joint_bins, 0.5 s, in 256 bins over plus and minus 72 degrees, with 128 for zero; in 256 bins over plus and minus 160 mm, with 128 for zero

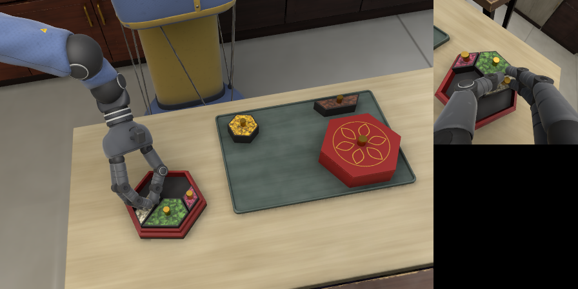R joints 111 46 -123 131 -49 -47 -137, 765 -186 870, 74 10 -67, 36 -89 27, 4, tips 0 -14 177, 15 8 177, -15 16 179. Torso joints 573. Camera 1248 -72 1693, -58 7 -81, 22 97 -7

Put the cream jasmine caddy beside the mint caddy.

128 128 128 128 128 128 128 34 128 120 128 128 137 128 128 135 128 128
